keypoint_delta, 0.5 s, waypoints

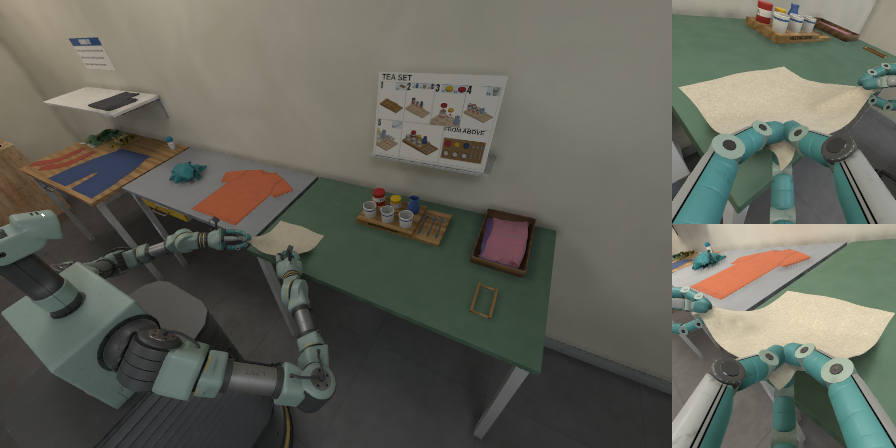R -293 813 775, -29 24 93, 72 69 5, 0, tips 0 -6 148, 6 3 149, -8 5 149. L -470 813 884, 95 24 18, 30 -68 -67, 0, tips 0 6 149, 5 -3 147, -9 -7 148. Base. Camera 892, -8 66 75, 99 13 0

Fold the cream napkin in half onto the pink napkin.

R507422526494537488500555475t500515492i481490488m521487487 L518420530488545483476558481t500484492i485509490m518512489 B500500500
